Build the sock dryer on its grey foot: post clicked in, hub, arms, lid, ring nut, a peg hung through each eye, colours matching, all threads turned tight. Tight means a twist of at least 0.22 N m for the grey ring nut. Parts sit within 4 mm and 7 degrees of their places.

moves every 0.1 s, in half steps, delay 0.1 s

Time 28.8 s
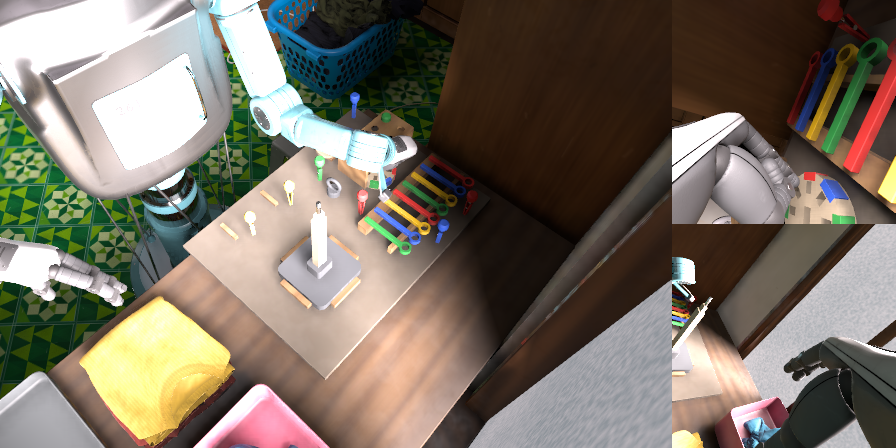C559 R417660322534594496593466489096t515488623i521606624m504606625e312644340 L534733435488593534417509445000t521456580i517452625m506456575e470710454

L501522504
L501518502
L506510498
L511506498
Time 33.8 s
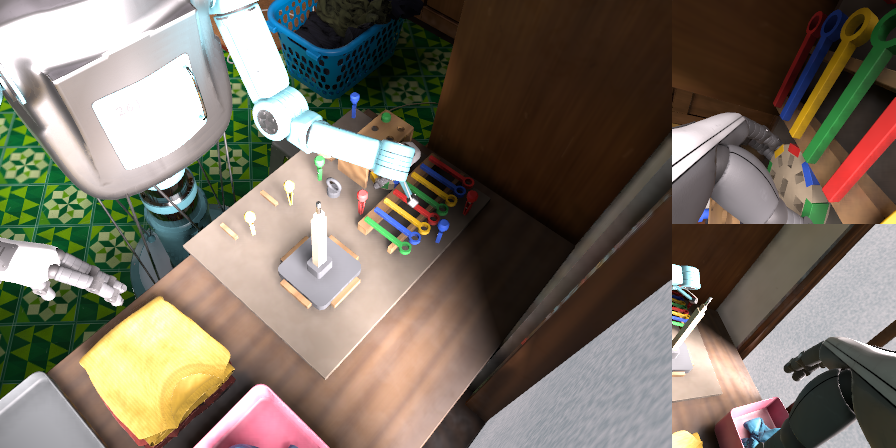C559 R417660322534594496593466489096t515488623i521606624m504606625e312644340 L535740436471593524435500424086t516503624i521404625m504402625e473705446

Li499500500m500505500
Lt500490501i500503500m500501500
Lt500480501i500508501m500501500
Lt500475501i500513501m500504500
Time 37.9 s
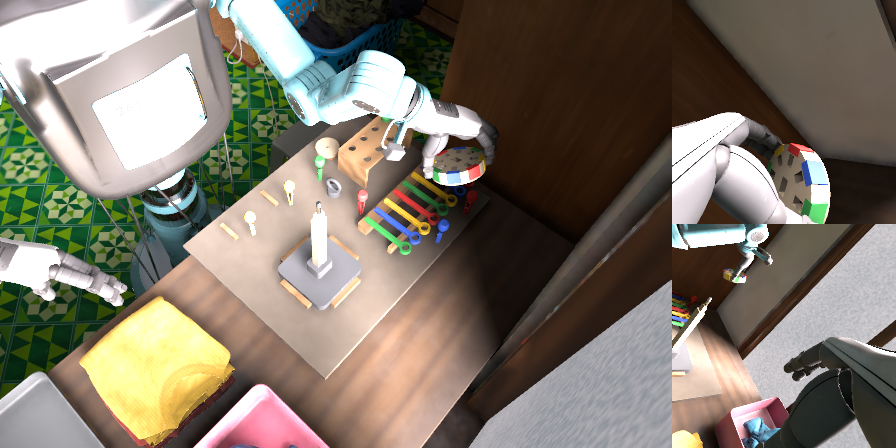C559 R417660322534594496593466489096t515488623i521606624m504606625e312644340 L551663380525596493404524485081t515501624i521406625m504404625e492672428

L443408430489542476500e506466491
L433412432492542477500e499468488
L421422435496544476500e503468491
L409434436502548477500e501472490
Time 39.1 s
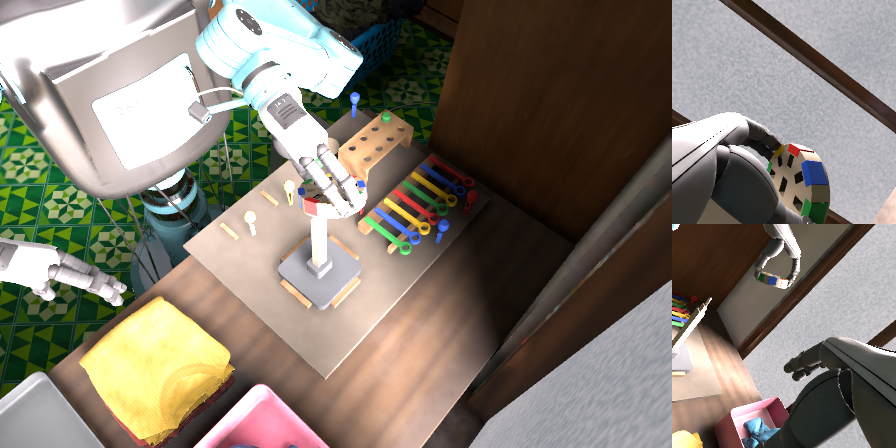C559 R417660322534594496593466489096t515488623i521606624m504606625e312644340 L497643351541589478453541578081t515501624i521406625m504405625e500653428

L490594572550506507500e541466543
L502576571542500508500e535466542
L504562557530496509500e529472536
L506554537519496507500e519484526
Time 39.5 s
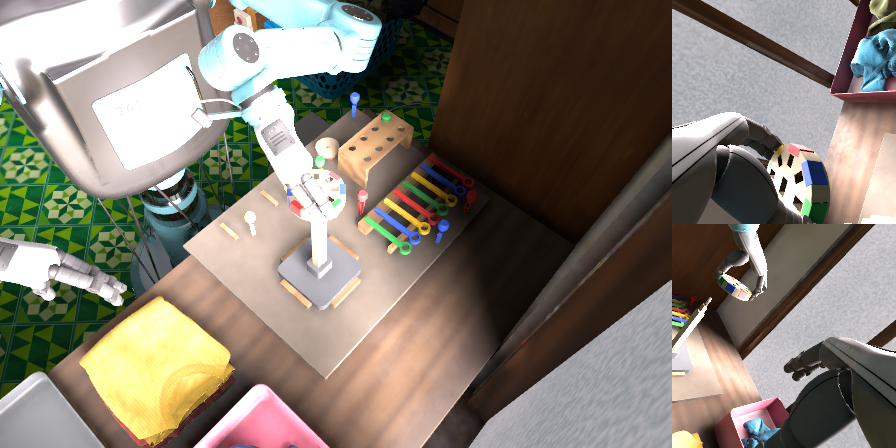C559 R417659322534594496593466489096t515488623i521606624m504606625e312644340 L493662366537593507459509591081t515501624i521406625m504405625e508647437

L504546517509498503500e511494517
L501536504e508500512
L501524502e503500505
L500510500
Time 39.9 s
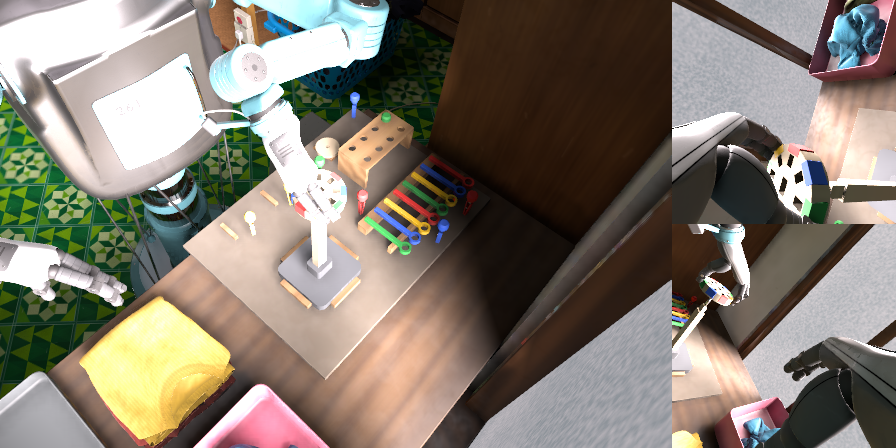C559 R417660322534594496593466489096t515488623i521606624m504606625e312644340 L493673371534593516457500590081t516501624i521406625m504405625e511645441

hold
hold
hold
L498502501501502502500
L498506504501504502500
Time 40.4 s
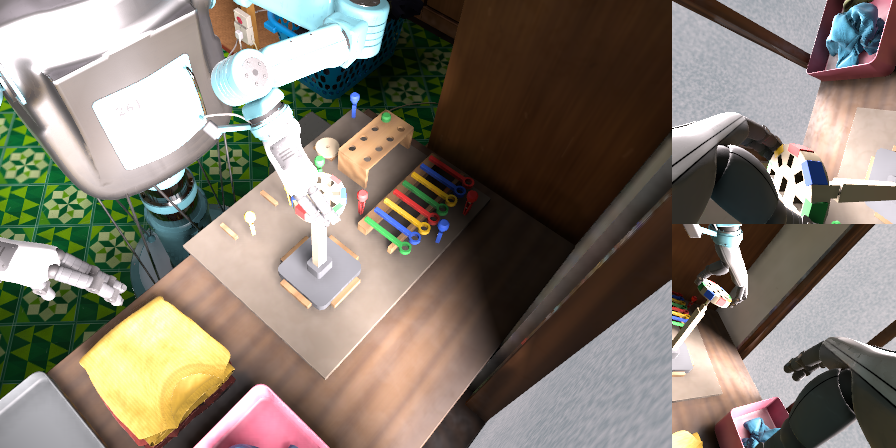C559 R417660322534594496593466489096t515488623i521606624m504606625e312644340 L493674371534593516457500590081t516501624i521406625m504405625e511645441

L498508504
L499512503
L500516500
L500520500
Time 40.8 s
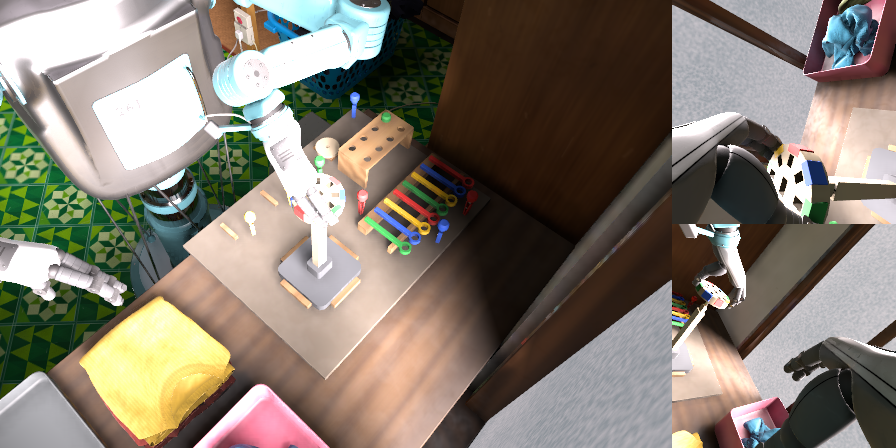C559 R417660322534594496593466489096t515488623i521606624m504606625e312644340 L493676372534593516459499591081t516501624i521406625m504405625e512646442

L500524500
L500524500
L500524500
L500522500
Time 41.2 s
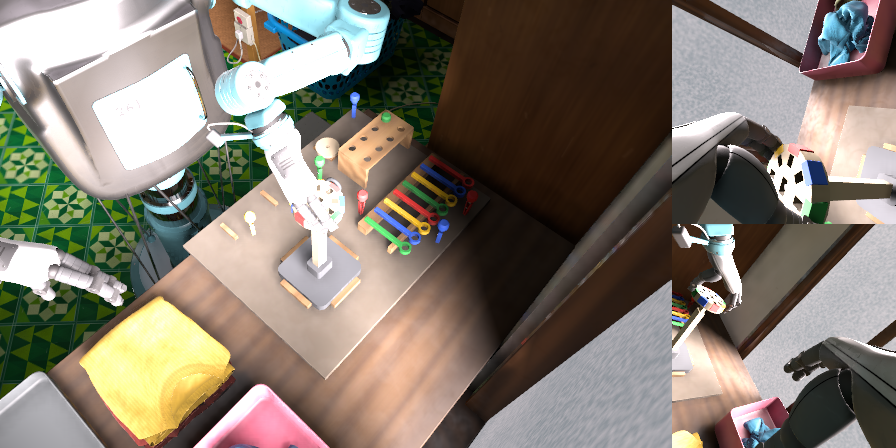C559 R417660322534594496593466489096t515488623i521606624m504606625e312644340 L493681372534593516459499591081t516501624i521406625m504405625e512649442

L500524500
L500524500500496500500
L500524500500494500500
L499522498500494500500
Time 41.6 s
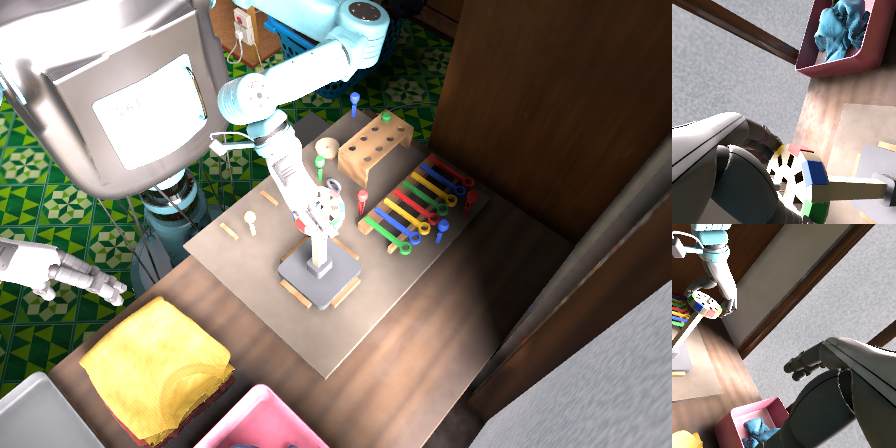C559 R417660322534594496593466489096t515488623i521606624m504606625e312644340 L493686372533593516458499591081t515501624i521406625m504405625e512651443

L499514498
hold
L500502500
hold
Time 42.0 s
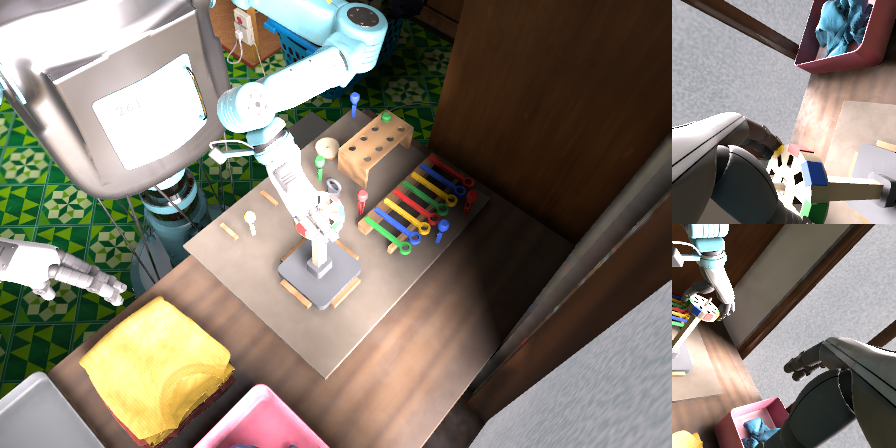C559 R417660322534594496593466489096t515488623i521606624m504606625e312644340 L493688371533593517455500589082t515502624i521406625m504404625e511653442

Lt501484501i499511501m501506500
Lt500494500i500504500m500502500
Lt500501500i500499500m500499500
Lt500501500i500499500
Lt500501500i500498500m500498500
Lt500501500i500498500m500497500
Lt501505500i500495500m500494500
Lt501507500i500493500m500494500
hold
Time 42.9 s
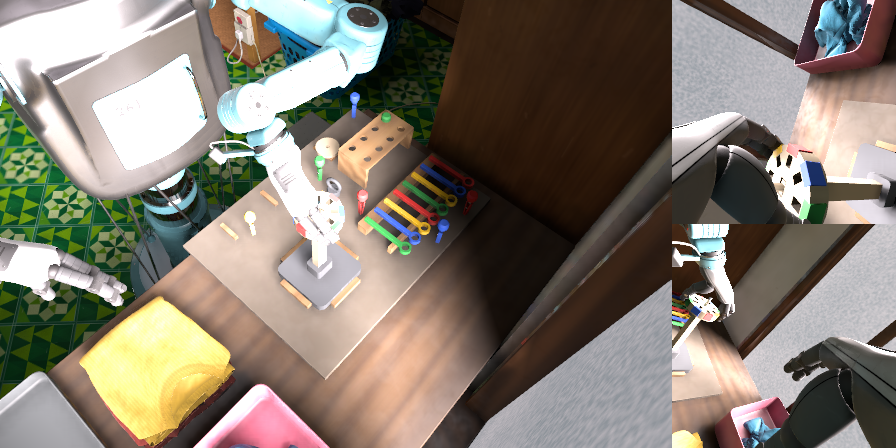C559 R417660322534594496593466489096t515488623i521606624m504606625e312644340 L493689372533593517455499589090t515506624i521401625m504400625e511653442

hold
hold
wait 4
L500492500
L500482500
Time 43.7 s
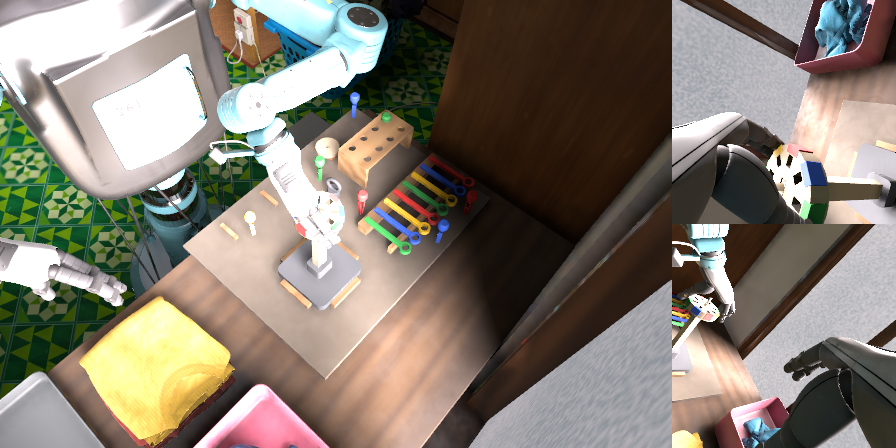C559 R417660322534594496593466489096t515488623i521606624m504606625e312644340 L493688372533593517455499589096t515511623i521396625m504396625e511653442

L504468502
L512460504t500494501i500505501m501503500
L532466515499504503500t500489501i500510501m500508500
L551478526498510504500t500486500i500513500m500512500e532486558
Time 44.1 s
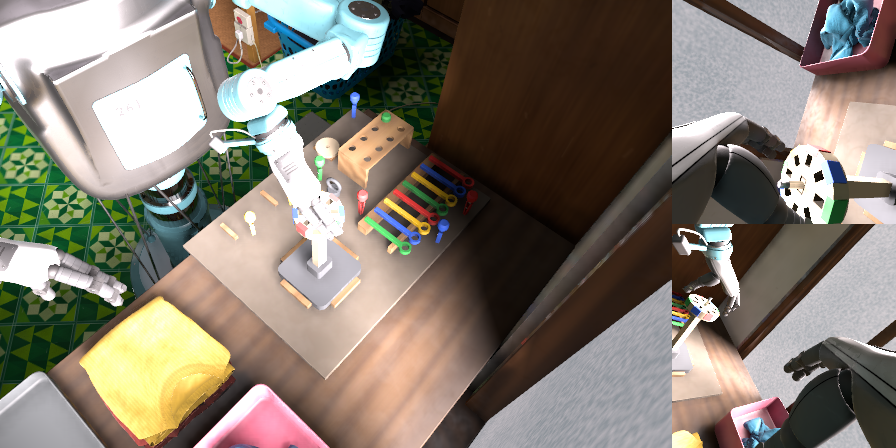C559 R417660322534594496593466489096t515488623i521606624m504606625e312644340 L495682372533593517456499590093t516507624i521400626m504398625e512650443

L569496538498526508500t500489500i500510500m500512500
L579514546496542512500t500489500i500510500m500512500
L579540550498554518500t500487500i500511500m500512500
L573560548499564520500t500487500i500510500m500512500
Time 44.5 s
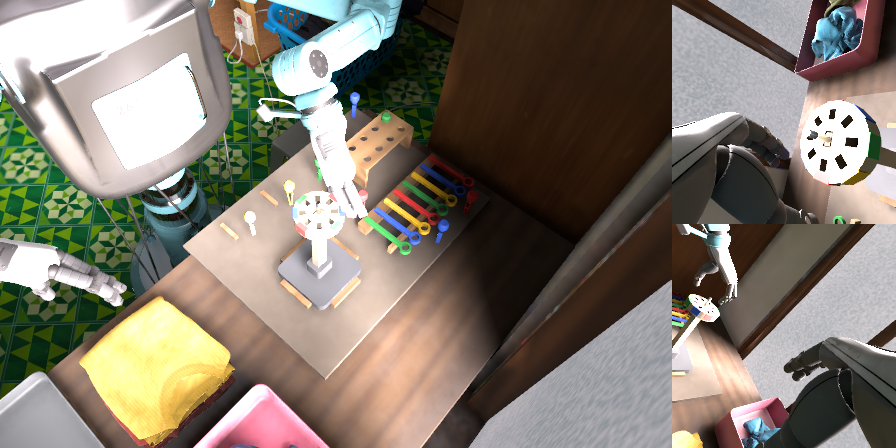C559 R417660322534594496593466489096t515488623i521606624m504606625e312644340 L509682380529595508477499597062t516492625i521415626m504414625e519650461

L559574542500568522500t500489500i501511500m500512500
L548582535503570522500t500491500i501512500m500512500
L541590528504570521500t500491500i500513500m500512500
L536596524506568520500t500490500i500507500m500505500
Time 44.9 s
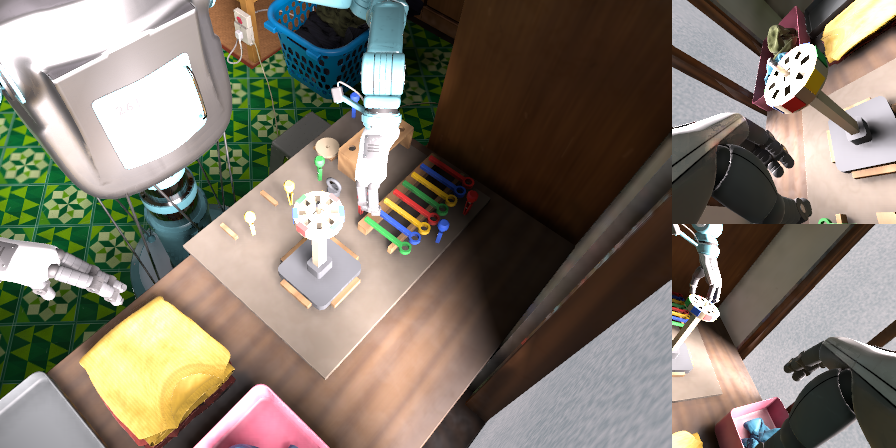C559 R417660322534594496593466489096t515488623i521606624m504606625e312644340 L521699389514599499526497596033t515478625i521430626m504429626e521657482

L526594521508560516500t500497500i500506500m500506500
L518588517508550512500t500496500
L511578512506536508500t500496499i500505499m500502499
L508564509503522505500t500498500i500500499m500501500
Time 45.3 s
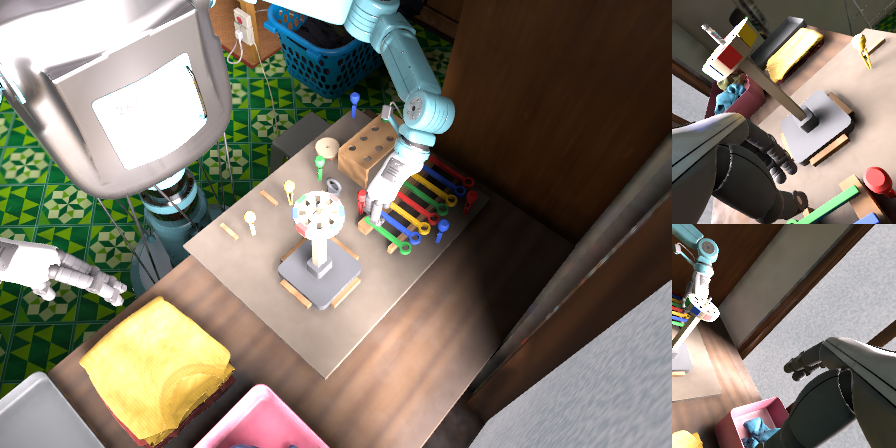C559 R417660322534594496593466489096t515488623i521606624m504606625e312644340 L526718393502600500562498578019t515471625i521437626m504437626e519665477

L504546507503512501500t500499500
L502528503
L501514502
hold
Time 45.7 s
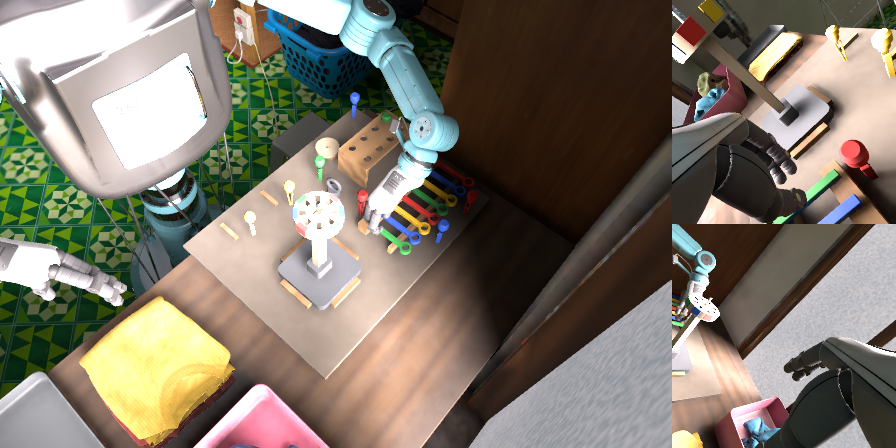C559 R417660322534594496593466489096t515488623i521606624m504606625e312644340 L526727394501600502568498573018t516469624i521437625m504437626e517669473

hold
hold
L502510499500498500500
L502522499
L500532500500498500500
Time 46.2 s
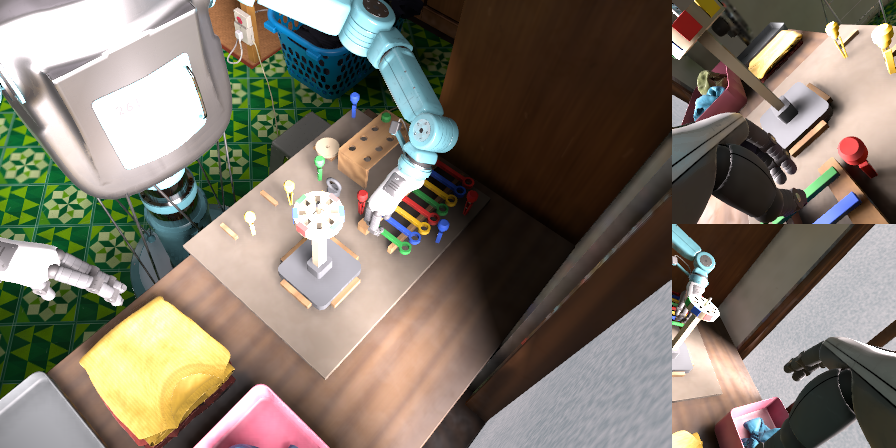C559 R417660322534594496593466489096t515488623i521606624m504606625e312644340 L527728394501600502567498574018t516469625i521437625m504437626e517670473

L500538500e497510495
L500532500
L502522499t500497500i500501501m500503500
Lt500495500i500504501m500506500
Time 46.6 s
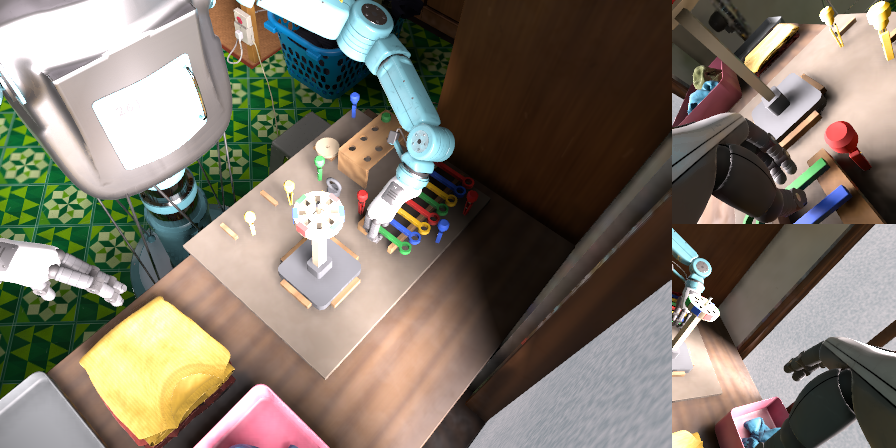C559 R417660322534594496593466489096t515488623i521606624m504606625e312644340 L527735394501600502567498574017t516469624i521437625m504437626e516672472

Lt500495500i500505500
L500500500t499495500i500507500m500506500
Lt499500500i500507500
Li500507499m500501499
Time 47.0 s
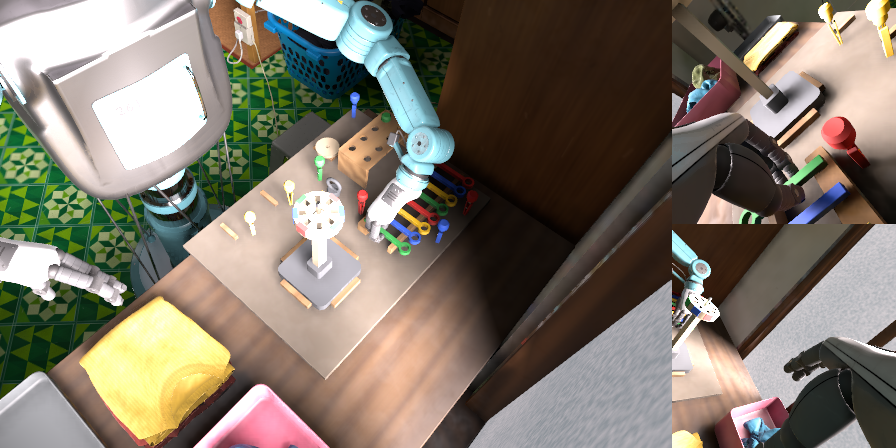C559 R417660322534594496593466489096t515488623i521606624m504606625e312644340 L527736394501600502567498574008t515465625i521443626m504443626e516673472

Lt500494498i499503498m500502498
Lt501486496i499505497m500503498
Lt502481494i499508497m500506498
Lt502482494i499510496
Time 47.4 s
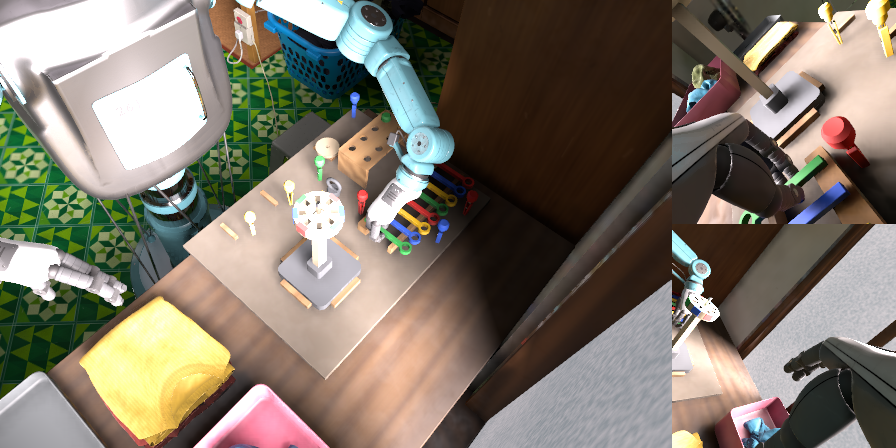C559 R417660322534594496593466489096t515488623i521606624m504606625e312644340 L527736394501600502567498574006t515465625i521444625m504444625e516673472

Lm501507497
hold
L500498500
L500488500
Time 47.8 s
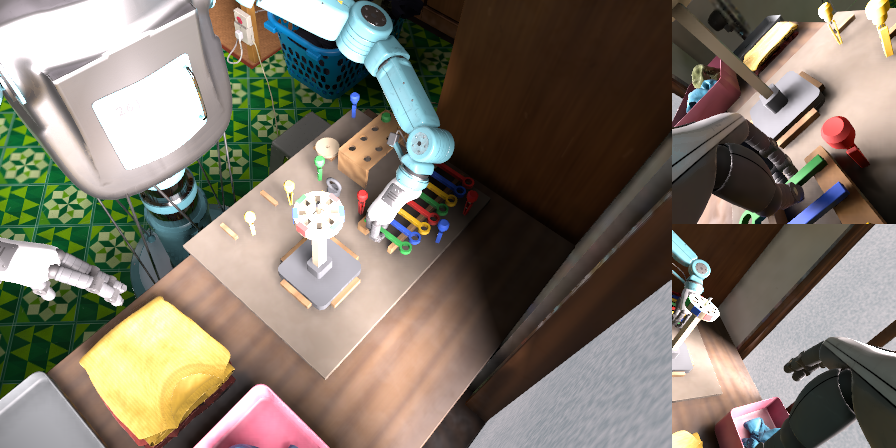C559 R417660322534594496593466489096t515488623i521606624m504606625e312644340 L527736394501600502567498574005t515464625i520444625m504444625e516673472

L500472500
L499452498
L497432495
L490412485
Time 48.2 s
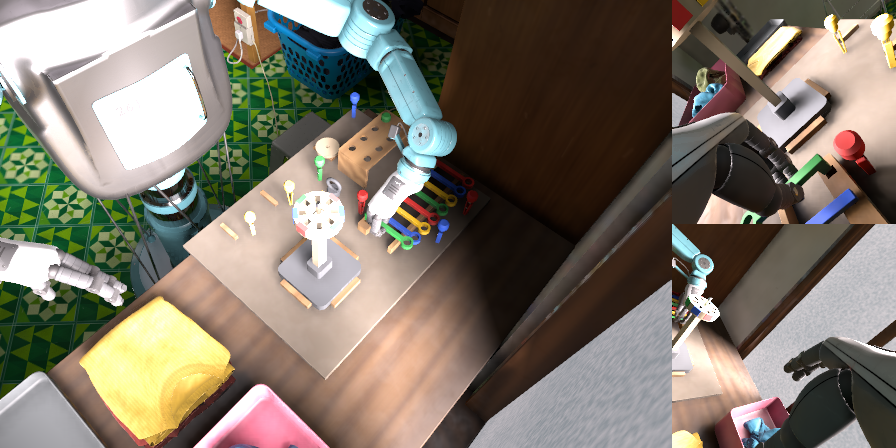C559 R417660322534594496593466489096t515488623i521606624m504606625e312644340 L527729394501600502567498574005t515464625i520444625m504444625e517671473

L486394476498500501500
L482384469e512450485
L478382464499498503500e509448474
L475384459499498503500e504450463
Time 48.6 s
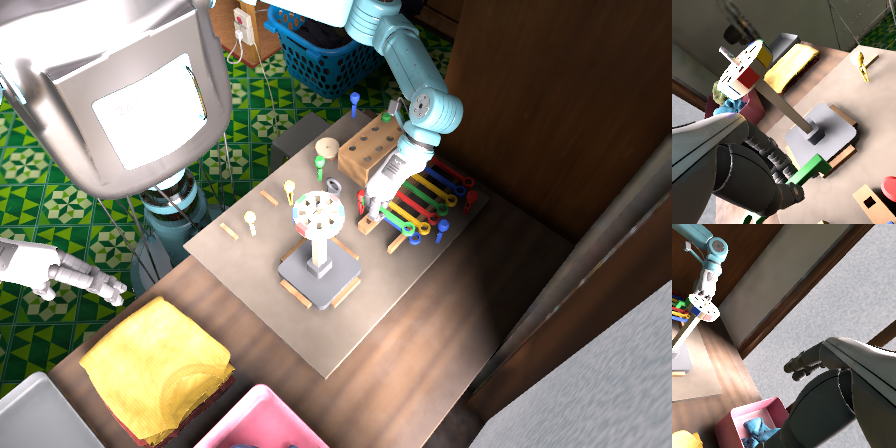C559 R417659322534594496593466489096t515488623i521606624m504606625e312644340 L523706389501600501567499574005t515464625i520444625m504444625e520662472

L474386455e499452455
L471394445498498501500e494450444
L464406435
L456432426498500501500
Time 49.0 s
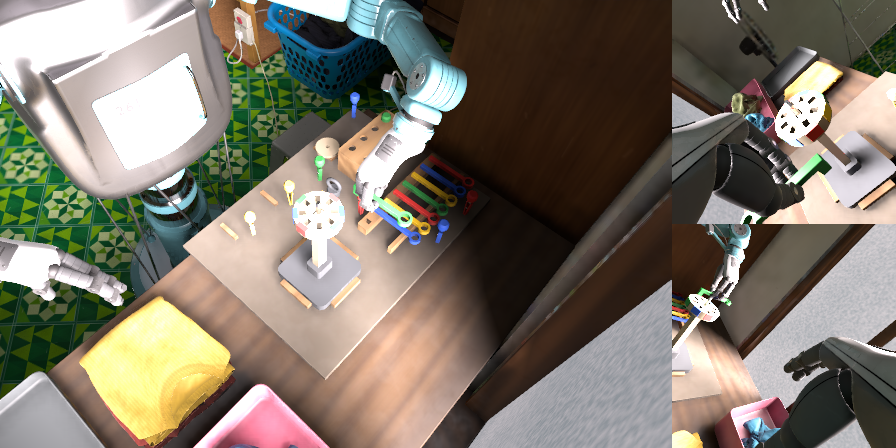C559 R417660322534594496593466489096t515488623i521606624m504606625e312644340 L518683378500600500566500576005t515464625i520444625m504444625e520652462

L449458423498500501500
L453484437
L466500456
L482516476
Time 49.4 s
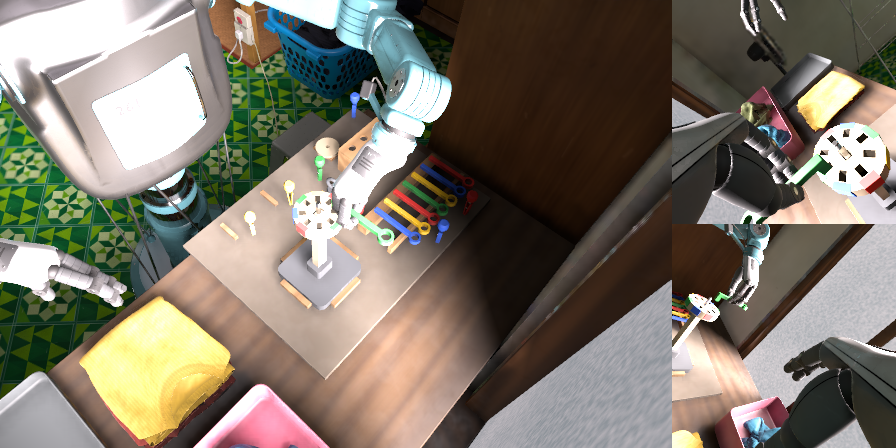C559 R417660322534594496593466489096t515488623i521606624m504606625e312644340 L508675364499600500566501575005t515464625i520444625m504444625e515646448

L494522492
L500516500
hold
hold
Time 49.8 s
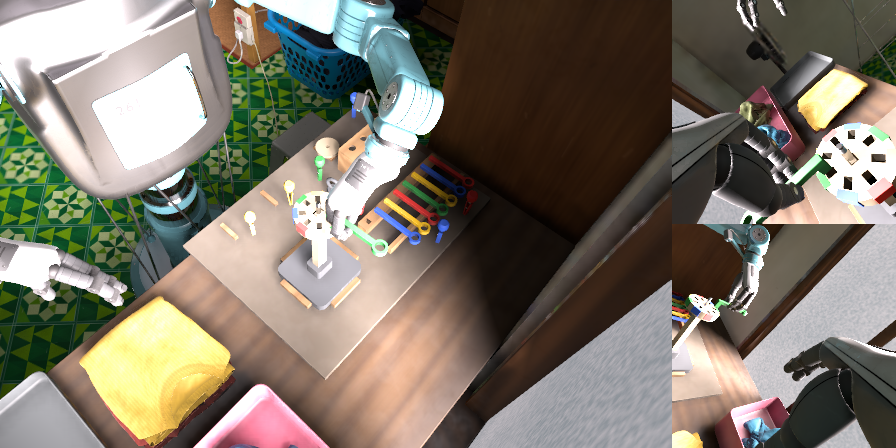C559 R417660322534594496593466489096t515488623i521606624m504606625e312644340 L506678362499600499566501575005t515464625i520444625m504444625e513647445

hold
L499504498502502496500
L499506498503506491500
L499508498
L500510500
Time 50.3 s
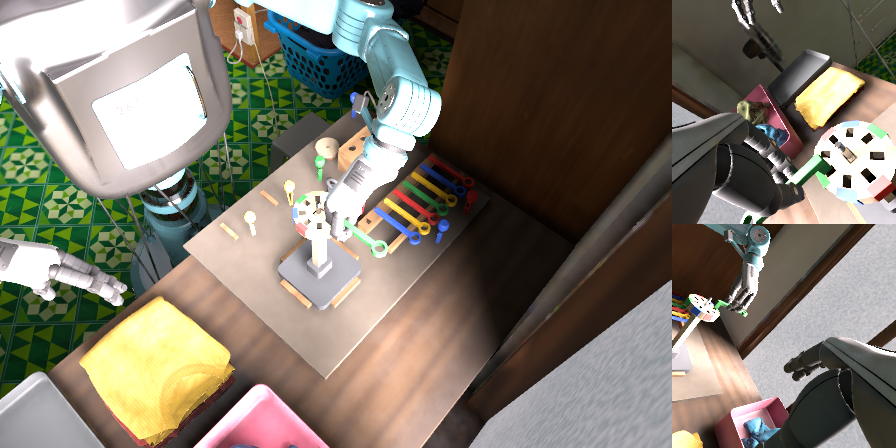C559 R417660322534594496593466489096t515488623i521606624m504606625e312644340 L506679362502600501567498574005t515464625i520444625m504444625e513647445

L498516501
L498518501
L500520500
L500518500
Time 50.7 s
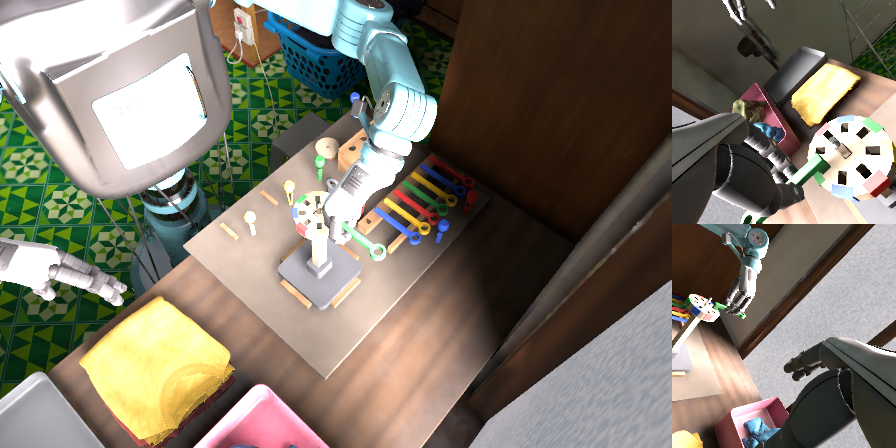C559 R417660322534594496593466489096t515488623i521606624m504606625e312644340 L506682362503600501568497574005t515464625i520444625m504444625e513649445

L500512500
hold
hold
hold
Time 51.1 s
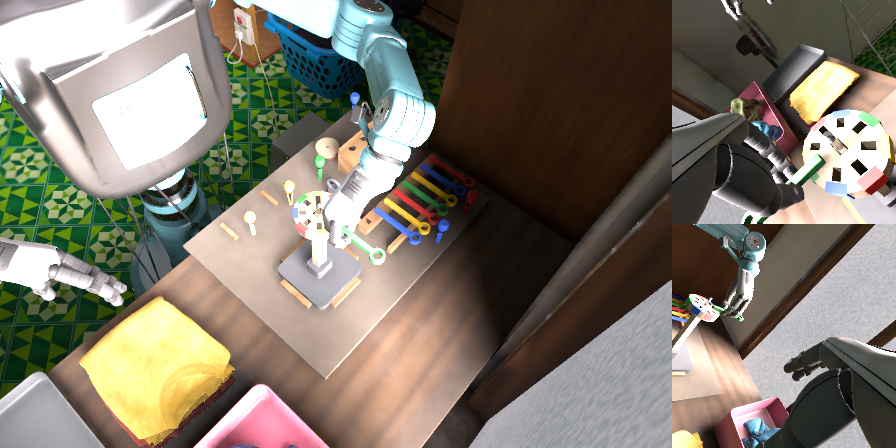C559 R417660322534594496593466489096t515488623i521606624m504606625e312644340 L506685362503600501568497574005t515464625i520444625m504444625e513650445

Lt500492497i500505498m500504498
Lt501500500i500500501m500501500
Lt500501500i500499500m500499500
Lt500501500i500498500m500498500
Lt500501499i500498499m500497499
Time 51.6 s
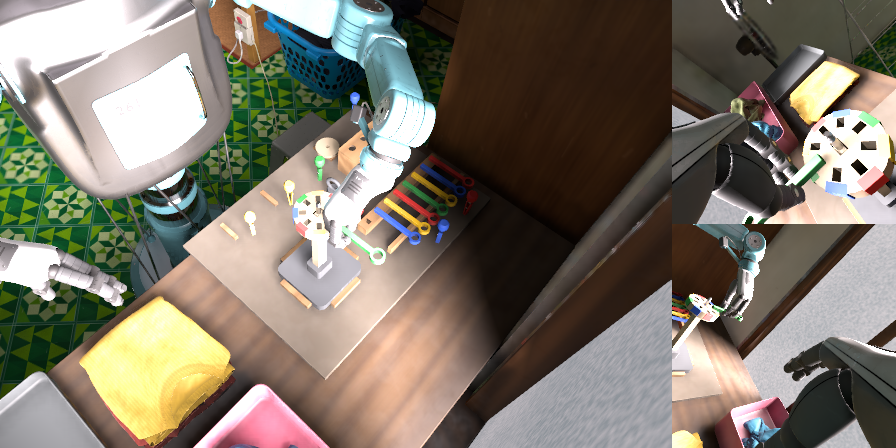C559 R417660322534594496593466489096t515488623i521606624m504606625e312644340 L506685362503600501568497574008t515466625i521443626m504443626e513650445

Lt500502500i500497500m500497500
Lt500505500i500494500m500494500
Lt500504500
Lt500502500
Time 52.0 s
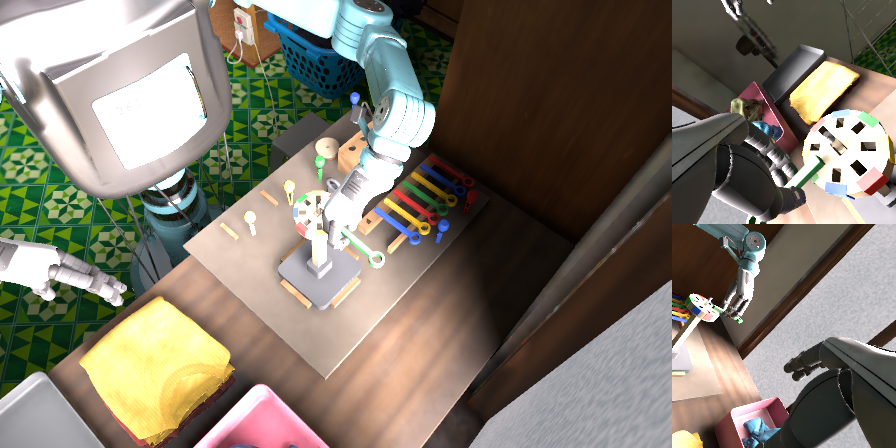C559 R417660322534594496593466489096t515488623i521606624m504606625e312644340 L506685362503600501568497574014t515468625i521439626m504439625e513650445

hold
L500494500e503490501
L500480500
L507470507
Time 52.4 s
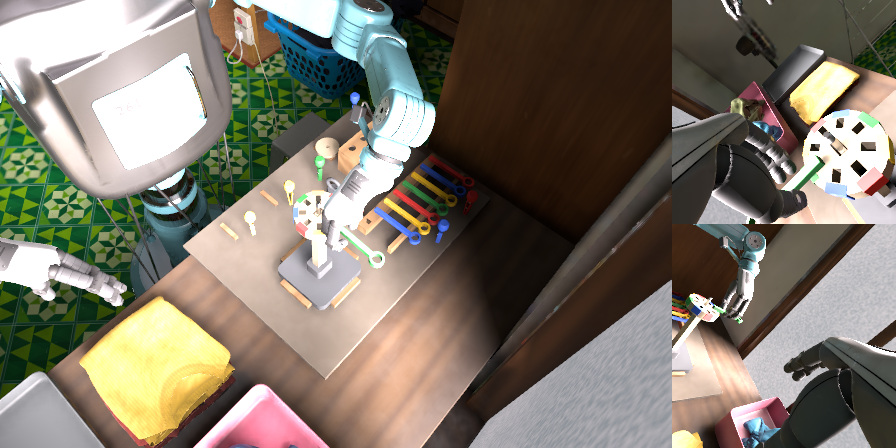C559 R417660322534594496593466489096t515488623i521606624m504606625e312644340 L506684362503600501568497574020t515471625i521436626m504436625e513649445

L516466521
L532482541t500499500i500501500m500501500
L551512562
L562546574501500502500t500499500
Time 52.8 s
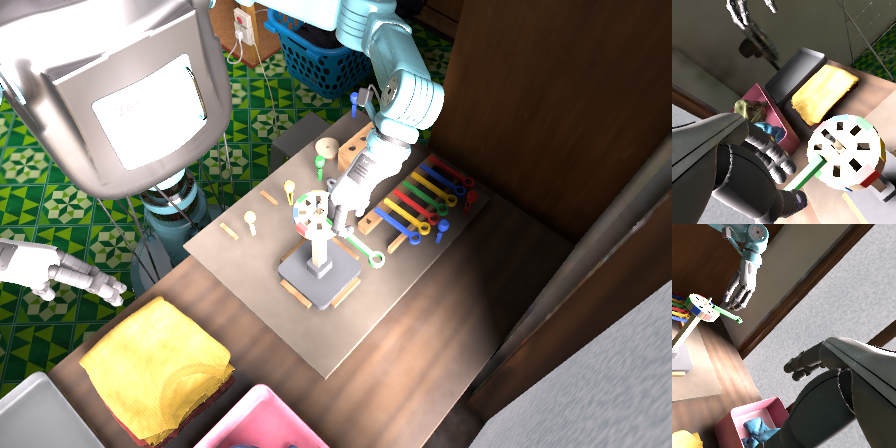C559 R417660322534594496593466489096t515488623i521606624m504606625e312644340 L510678366504600501568497574019t515470625i521436626m504436625e515647449

L563570576
L556588573501500502500e515538569
L547600567e509540564
L539608563501500502500e503544555
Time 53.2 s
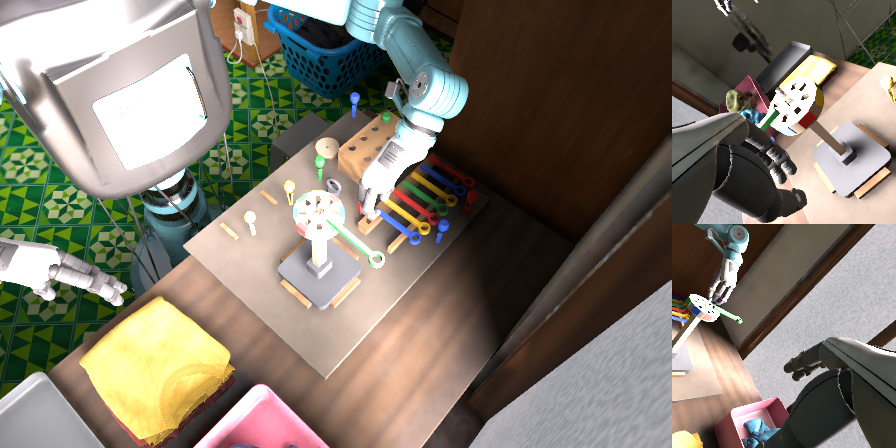C559 R417660322534594496593466489096t515488623i521606624m504606625e312644340 L522692382503600501568498574018t515470625i521437626m504437625e520654464

L534612559e498546547
L528606553501498502500e495542539
L522596548e492536532
L514576536500500500500
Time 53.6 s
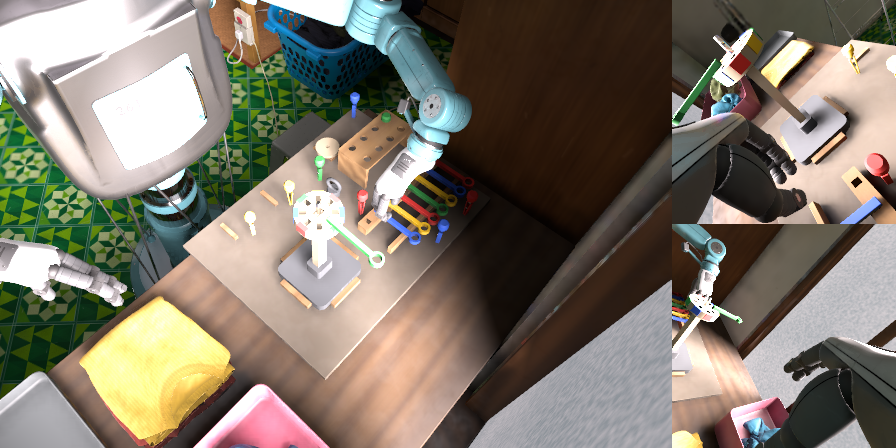C559 R417660322534594496593466489096t515488623i521606624m504606625e312644340 L529715394501600501567498574018t515469625i521437626m504437625e519664474

L508550523
L505528511
hold
L500502500
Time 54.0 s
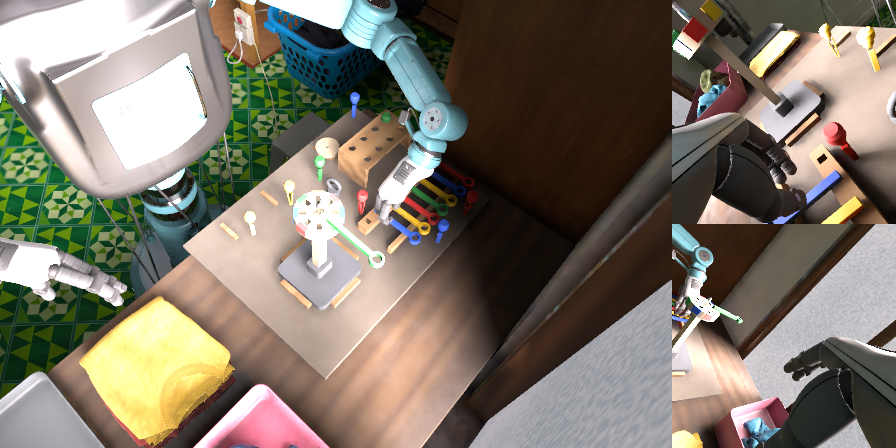C559 R417660322534594496593466489096t515488623i521606624m504606625e312644340 L532727400501600501567498574018t515469625i521437626m504437625e518668477

hold
hold
L500510500
L503522501
L503532501
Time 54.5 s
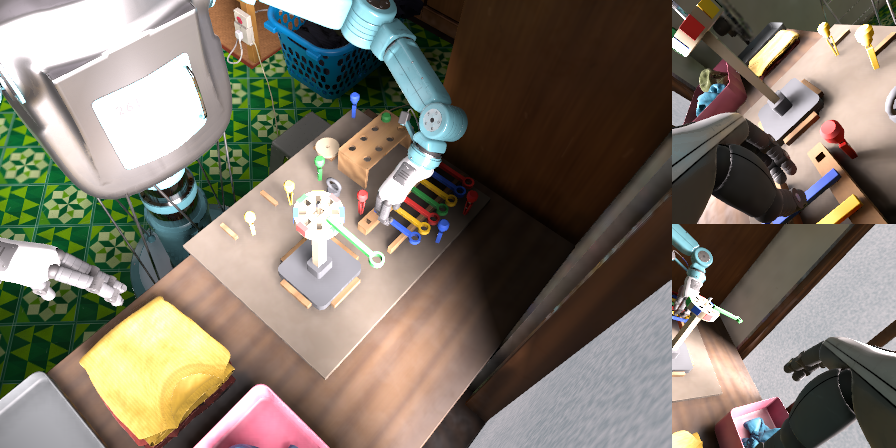C559 R417660322534594496593466489096t515488623i521606624m504606625e312644340 L532728400501600501567498574018t515469625i521437626m504437625e518669477

L503536501
L500532500
L500522500t500497500i500504500m500503500
L500512500t500495500i500506500m500505500
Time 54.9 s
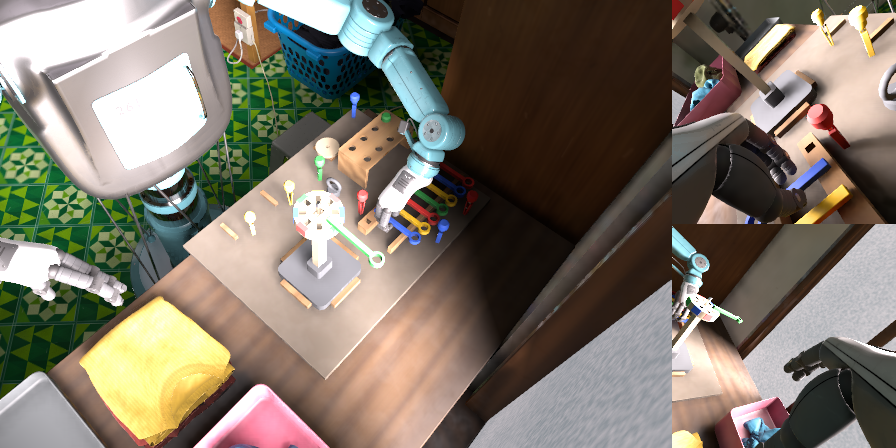C559 R417660322534594496593466489096t515488623i521606624m504606625e312644340 L532735400501600501567498574018t515469625i521437626m504437625e517672475

Lt500495500i500506500m500505500
Lt500495500i500506500m500505500
Lt500499500i500506500m500506500
Lt500496499i500503499m500501499
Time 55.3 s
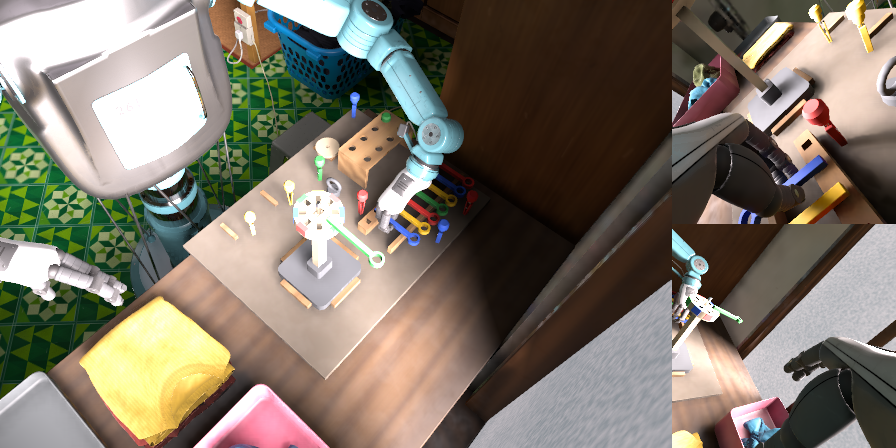C559 R417660322534594496593466489096t515488623i521606624m504606625e312644340 L532736400501600501567498574008t515465625i521443626m504442626e516672475

Lt501490496i500506497m500502498
Lt501483494i500508496m500503498
Lt501483494i499510496m500505498
Li499511496
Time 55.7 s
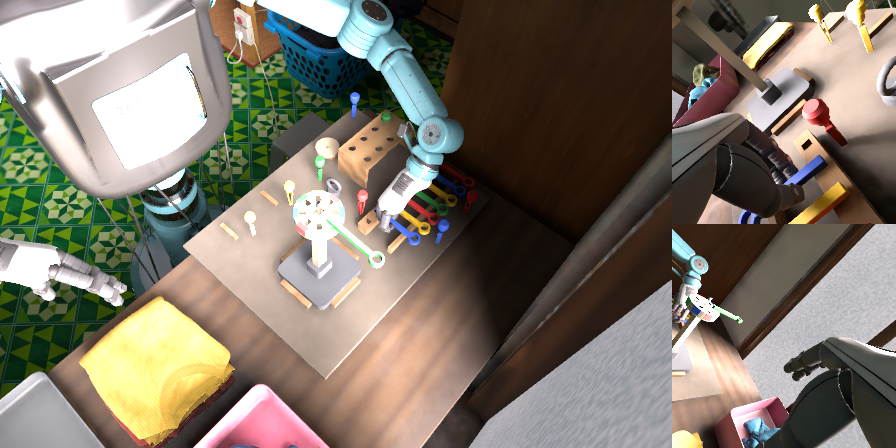C559 R417660322534594496593466489096t515488623i521606624m504606625e312644340 L532736400501600501567498574006t515464624i521444626m504443625e516672475

L500498500
L500488500
L500474500
L498454497
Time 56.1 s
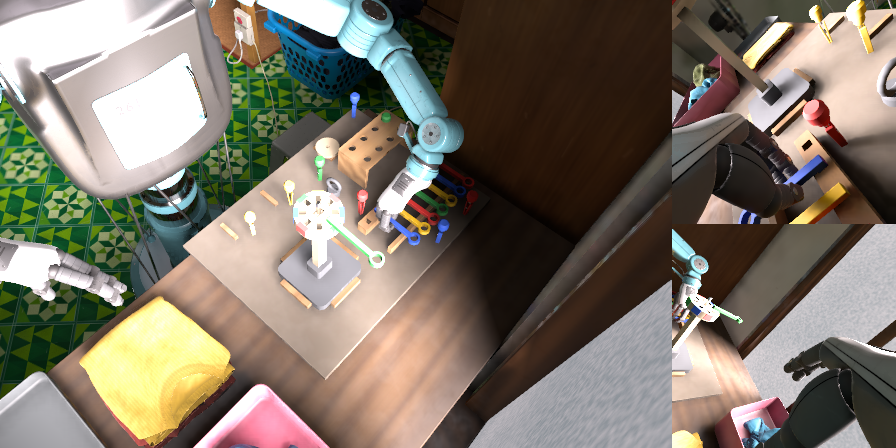C559 R417660322534594496593466489096t515488623i521606624m504606625e312644340 L532735400501600501567498574005t515464624i521444626m504443625e517672475

L496436493499496503500
L490414485499486503500e516462516
L484398477501476502500
L480388470501466502500
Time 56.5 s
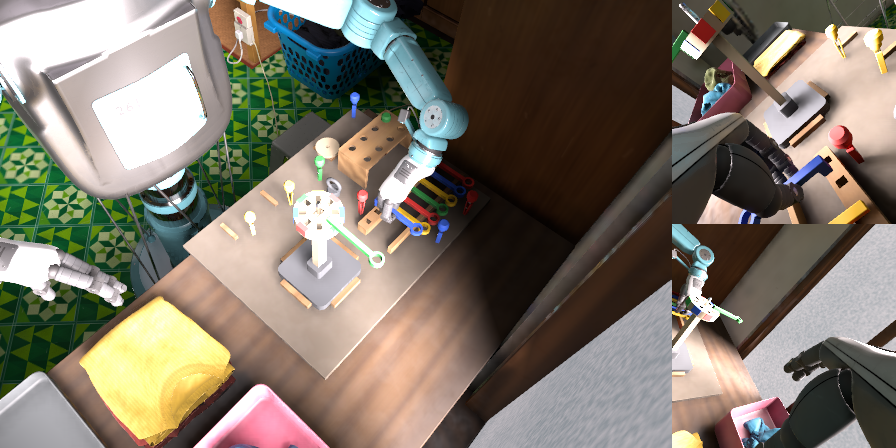C559 R417660322534594496593466489096t515488623i521606624m504606625e312644340 L531722399500600501564499577005t515464624i521444626m504443625e519667478

L477386465499458503500
L472388461499452503500
L467390455501450504500
L460396447499452506500e506452477
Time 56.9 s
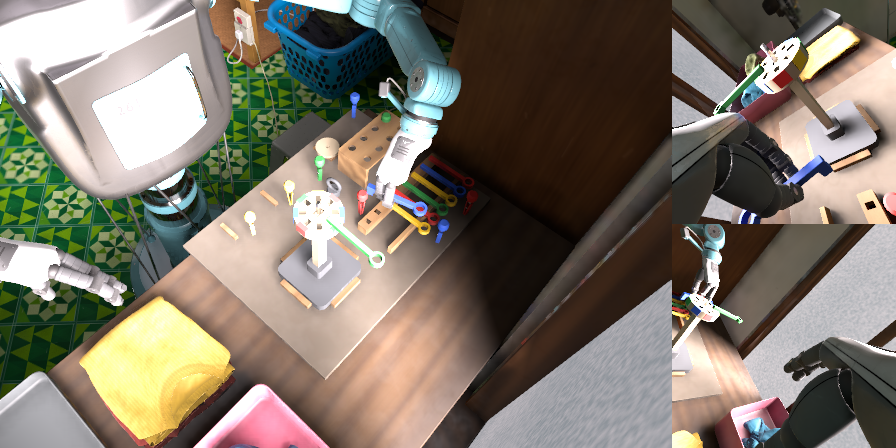C559 R417660322534594496593466489096t515488623i521606624m504606625e312644340 L526698392499600501539499592005t515464624i521444626m504443625e521658480

L456406441498454504500
L452424438499462503500
L454446442499470503500
L463474452499480503500
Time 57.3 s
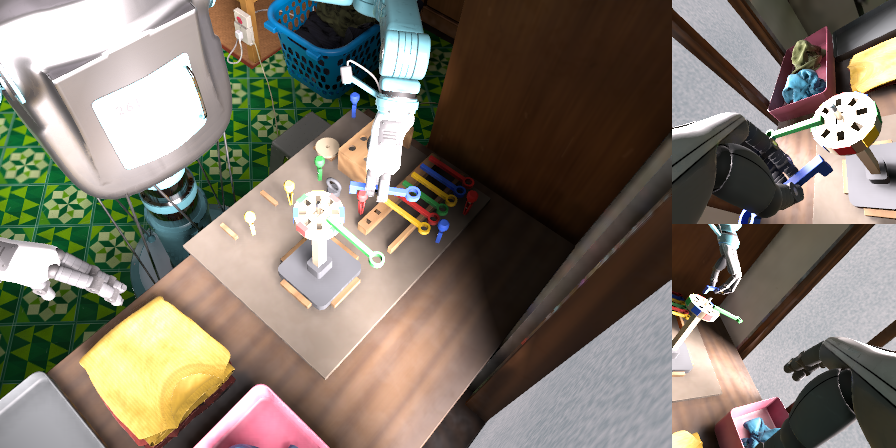C559 R417660322534594496593466489096t515488623i521606624m504606625e312644340 L517679380497600500508500600005t515464624i521444626m504443625e522648473

L474500469498488501500
L487516484
L495522496
L498516501
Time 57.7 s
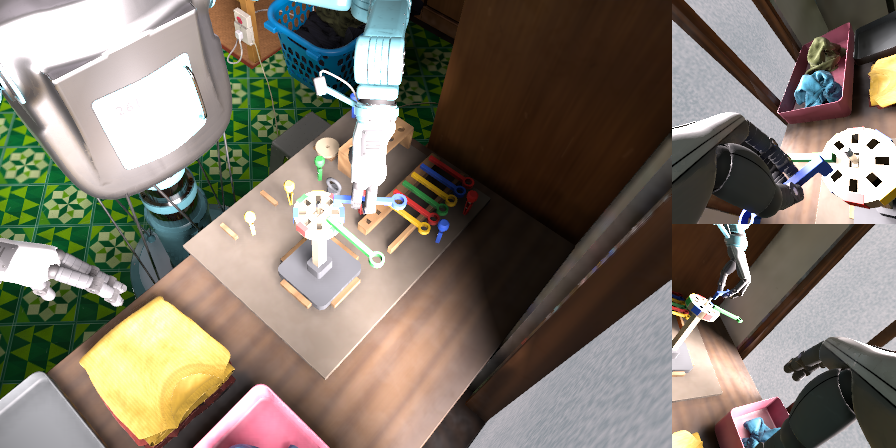C559 R417660322534594496593466489096t515488623i521606624m504606625e312644340 L512677372496600499497501600005t515464624i521444626m504443625e521647466

hold
hold
hold
L500504500503494498500
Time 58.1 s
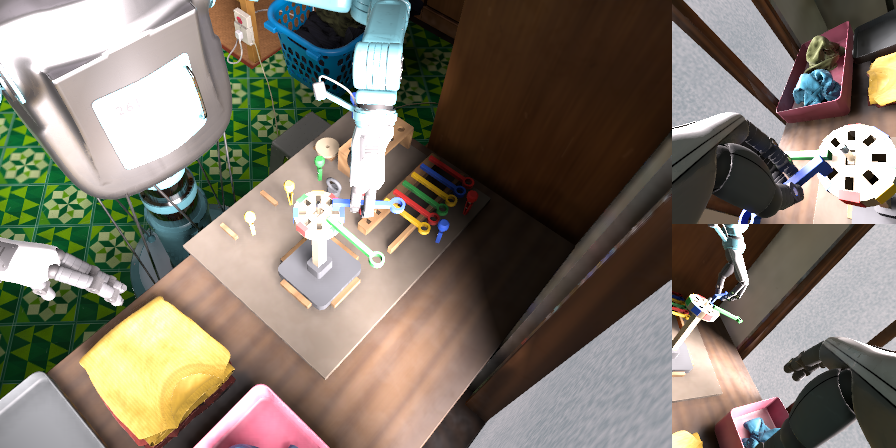C559 R417660322534594496593466489096t515488623i521606624m504606625e312644340 L511679372496600499498501600005t515464624i521444626m504443625e521648466

L498506501504488495500
L498504501
L500502500502496499500
Lt503485495m501506497
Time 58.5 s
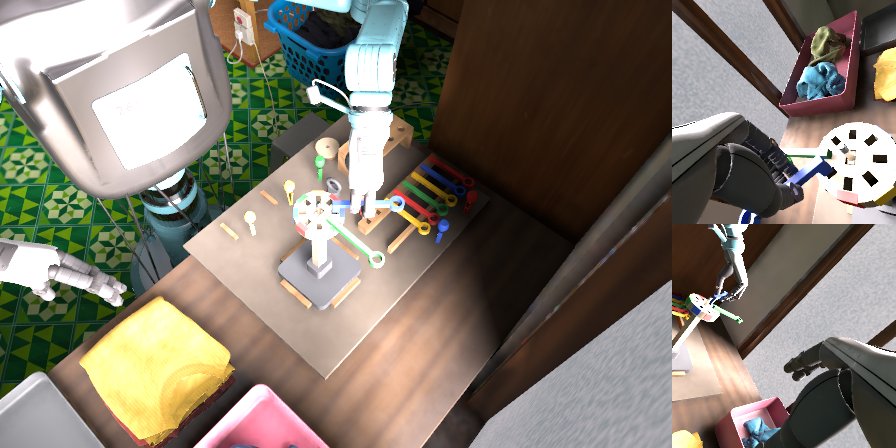C559 R417660322534594496593466489096t515488623i521606624m504606625e312644340 L511680372498600501492499600005t515464624i521444626m504443625e521648466

L500500500
hold
hold
L500502500
L500506500
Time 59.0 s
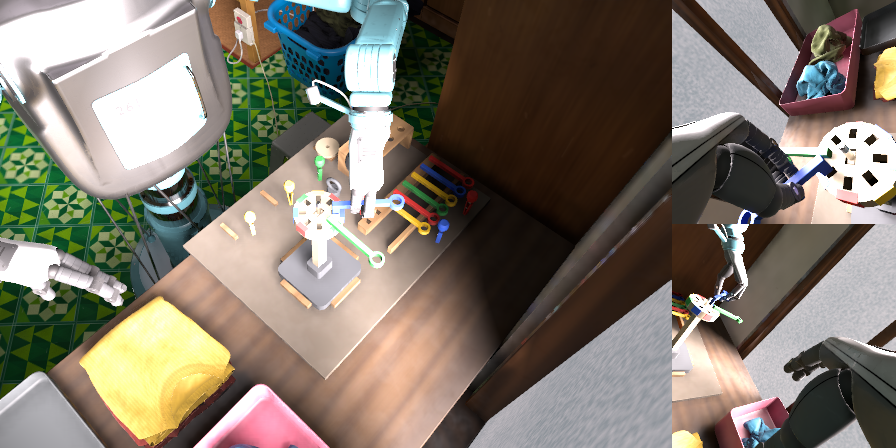C559 R417660322534594496593466489096t515488623i521606624m504606625e312644340 L511680372498600501492499600005t516464624i521444626m505443625e521648466

L498512501
L498516501
L500518500
L500518500
